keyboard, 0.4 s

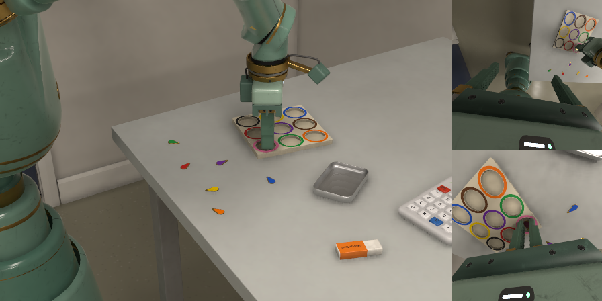R 53 631 1074, 0 100 0, -8 0 -100, 11. L -78 398 1277, 0 100 0, 31 0 -95, 110. Camera 654, -2 52 85, 100 3 0

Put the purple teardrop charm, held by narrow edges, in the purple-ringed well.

R> d1 f1 z15
